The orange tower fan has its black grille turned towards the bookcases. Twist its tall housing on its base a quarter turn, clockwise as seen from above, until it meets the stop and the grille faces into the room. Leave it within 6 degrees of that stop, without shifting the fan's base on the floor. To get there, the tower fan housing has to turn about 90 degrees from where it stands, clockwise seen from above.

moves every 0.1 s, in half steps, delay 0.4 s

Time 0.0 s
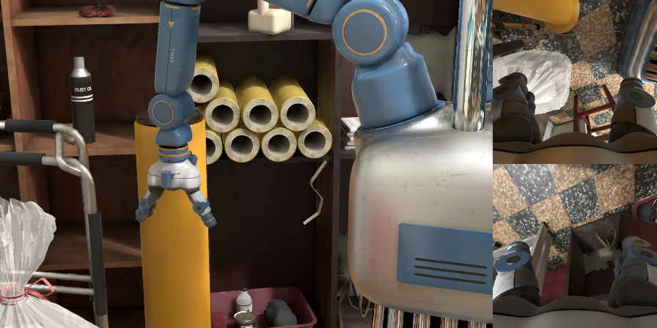C517 R627637699500600500406500534114t500428616i515570617m485570617e658529653 L462644638500600500594500466115t500572616i515429617m485429617e480515631

hold
L502490495500496500500
L501476486500490500500
L502456478500482500500
L503436476500474500500
L501422481500470500500
L500414488500468500500
L500412500500466500500
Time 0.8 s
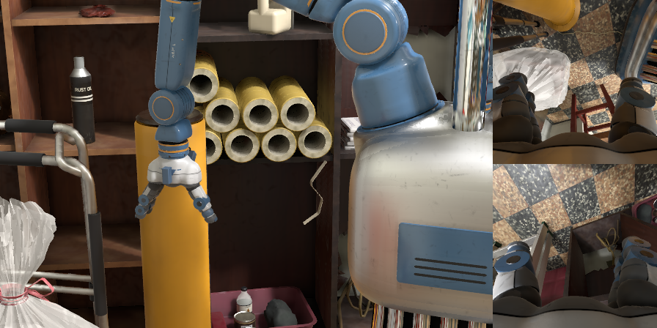C517 R627638699500600500406500534114t500428616i515570617m485570617e658530653 L462638635500600500596500474115t500572616i515429617m485429617e482509628

L500414512500466500500
L497416524500466500500
L496418534499466498500
L494424544499466498500
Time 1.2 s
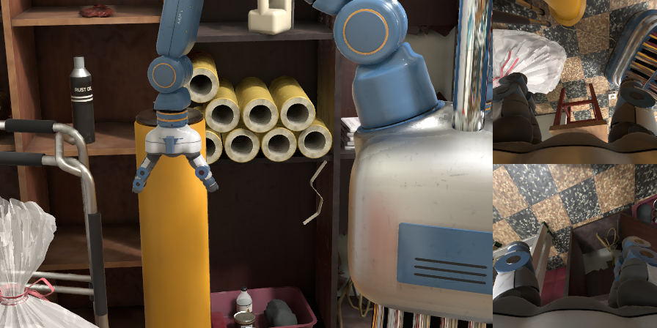C517 R627638699500600500406500534114t500428616i515570617m485570617e658530653 L463620633500600500600500498115t500572616i515429617m485429617e491494625

L494430551500468500500
L494436560500468500500
L493444567500466500500
L492454573500466500500
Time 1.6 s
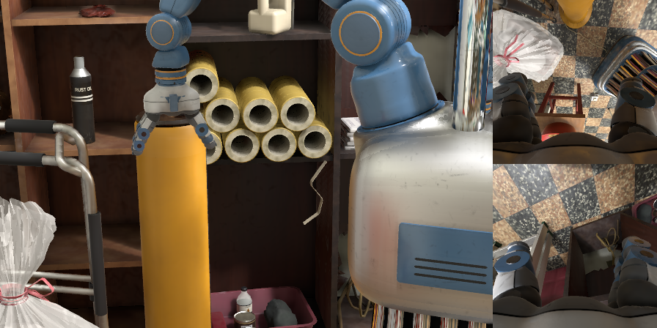C517 R627638699500600500406500534114t500428616i515570617m485570617e658530653 L462600642500600500596500528115t500572616i515429617m485429617e503483626

L490462578500466500500
L490474583500466500500
L492486586502466499500
L492498582502470499500e484526534
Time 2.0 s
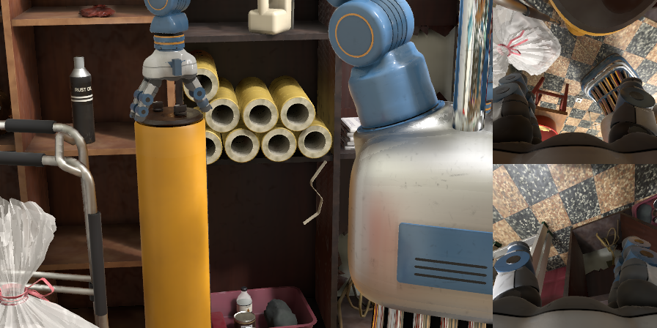C517 R627638699500600500406500534114t500428616i515570617m485570617e658530653 L460589655500600500587500549115t500572616i515429617m485429617e508480628

L492506573500472500500
L494510556500478500500
L497510540500484500500
L498506522501490502500
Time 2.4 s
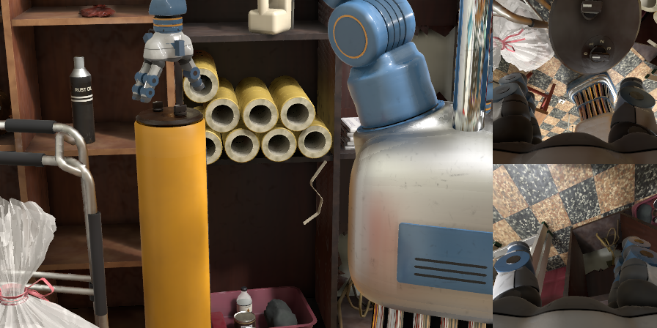C517 R627638699500600500406500534114t500428616i515570617m485570617e658530653 L458585674500600500573500569115t500572616i515429617m485429617e506484635

L499502507
hold
hold
hold
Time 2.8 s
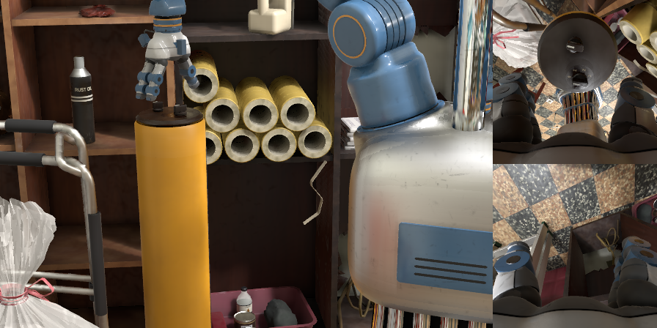C517 R627638699500600500406500534114t500428616i515570617m485570617e658530653 L457587683500600500563500578115t500572616i515429617m485429617e505489641

Lt500501499i500499499m500499499
Lt500507496i500493496m500493496
Lt500514490i500485491m500485491
Lt500517486i500482487m500482487
Lt500514488i500485488m500485488
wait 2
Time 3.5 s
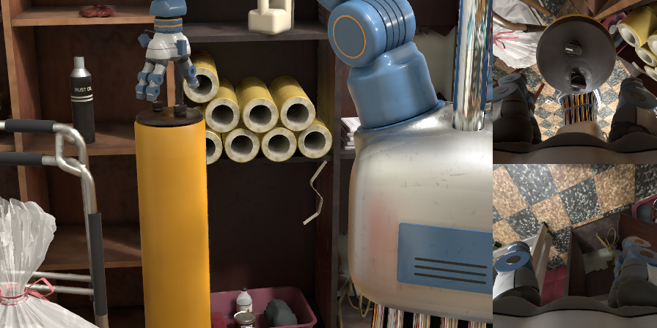C517 R627638699500600500406500534114t500428616i515570617m485570617e658530653 L457587683500600500563500578115t500577612i515424614m485424614e505489641

hold
L498502501
L497518504
L496536505501500497500
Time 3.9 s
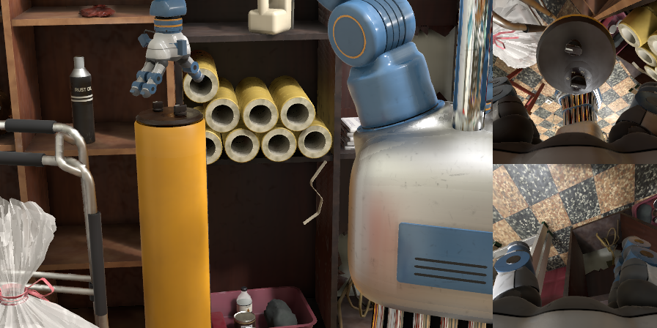C517 R627638699500600500406500534114t500428616i515570617m485570617e658530653 L457587683500600500563500578115t500591601i515412605m485412605e505489641

L496550505
L497556504500500500500
L499552503
L500544500
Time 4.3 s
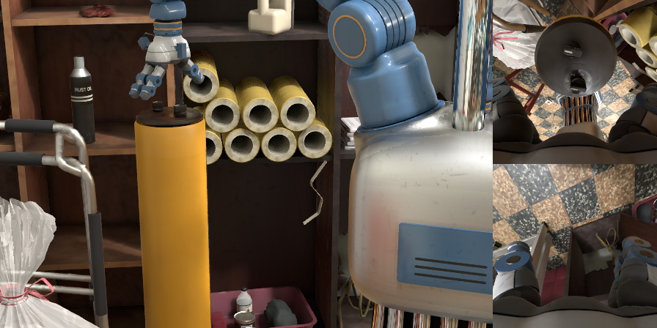C517 R627638699500600500406500534114t500428616i515570617m485570617e658530653 L457593684501600500563499578115t500591600i515411605m485411605e503491643

L500534500
L500526500
L500522500
L503522501m500499498
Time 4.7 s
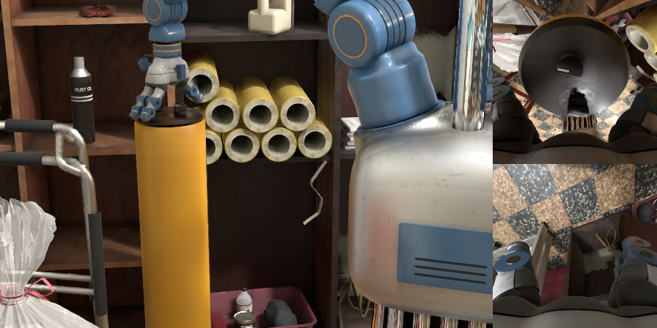C517 R627638699500600500406500534114t500428616i515570617m485570617e658530653 L457603685501600500563500578115t500591600i515411605m485411605e500497647

L503520501i500499499
Li500500499
Li500500499
Li500500499m500501500
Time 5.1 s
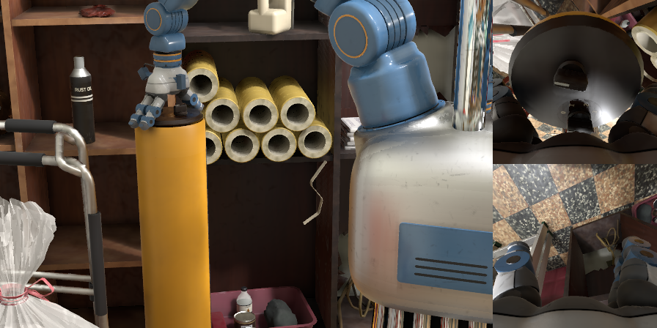C517 R627637699500600500406500534114t500428616i515570617m485570617e658530653 L456606685499600500563500578115t500592599i515409602m485408602e500499648

Li500501500m500502501
L502518499501508497500t500498502i500501500m500502501
L502518499501518497500i500502500m500502501
L502518499499530498500i500502500m501503501
L502520499499542498500i501502500m501503500
L502518499501556497500i501503500m501503501
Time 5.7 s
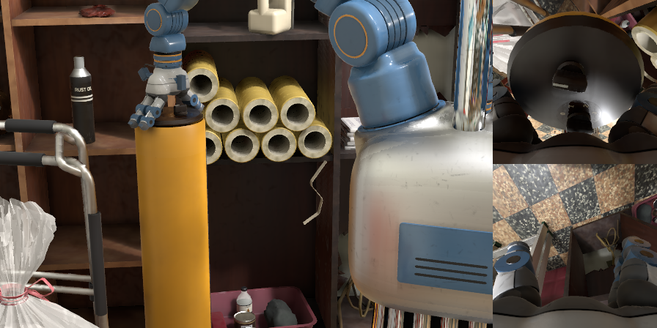C517 R627638699500600500406500534114t500428616i515570617m485570617e658530653 L456606685500600500566500575115t500592600i515408601m484408601e499499648

L502518499499568498500i501503500m501504501
L502520499499574498500i501503500m501503500
L503520501499576498500i501502499m501503500
L503518501499576498500i502502499m502502499
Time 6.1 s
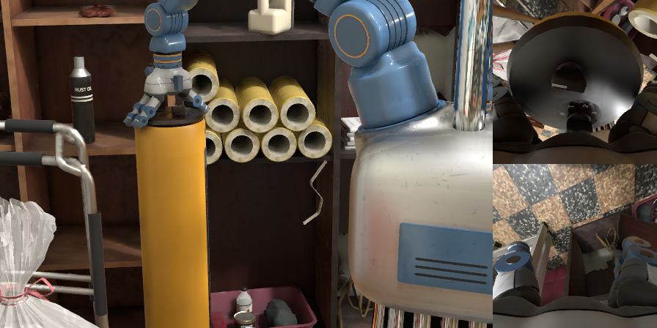C517 R627637699500600500406500534114t500428616i515570617m485570617e658530653 L456606685500600500584500554115t500591600i515408601m484408601e498499647

L503518501499576498500i502501498m502502499
L503520501500574500500i502501498m502502498
L503520501499568498500i502501497m502501498
L503520501499560498500i502500497m502501498
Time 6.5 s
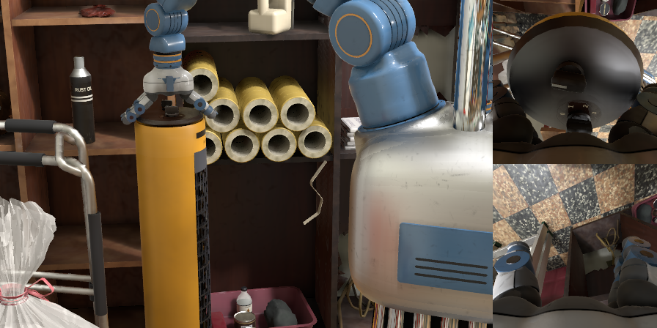C517 R627637699500600500406500534114t500428616i515570617m485570617e658530653 L456606685500600500600500497115t500591600i515407601m484407601e496500644

L504518503500550500500i502500497m502501498
L503518501500540500500i501500496m502501497
L504520503500530500500i501500496m501501497
L504520503498522501500i501500496m501500497
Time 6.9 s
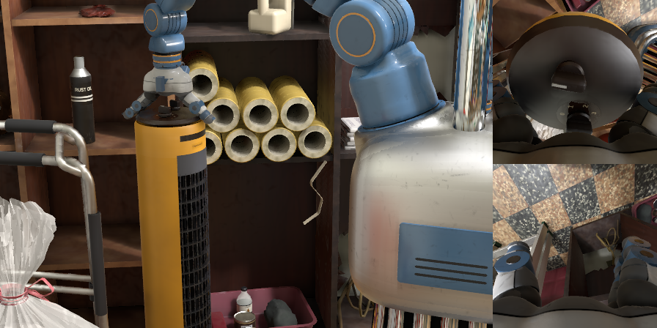C517 R627637699500600500406500534114t500428616i515570617m485570617e658530653 L456606685500600501588500452115t500591600i515407600m485407600e494500642

L504518503500518500500i501500496m501501497
Li500500496m501501497
L502518499i500500497m501501497
L502518499t500501500i500500497m501501497
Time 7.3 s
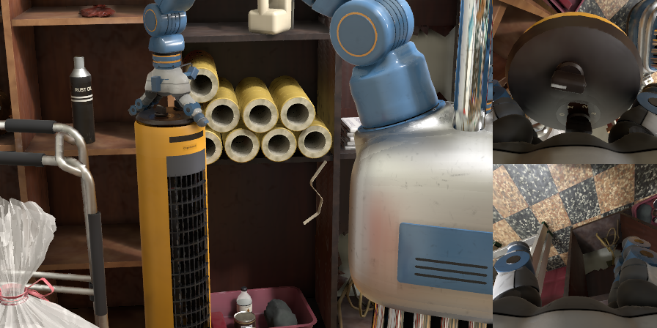C517 R627637699500600500406500534114t500428616i515570617m485570617e658530653 L456606685501600500577499436115t500591600i516406599m485406599e493501641

Li500500497m501501497
L502514499i500500497m501501497
L502498499i500500497m501501497
L504476498t500498502i500501497m500501497
L504438498i500500497m500500497
L506408494501500502500t500499501i500501501m499501500
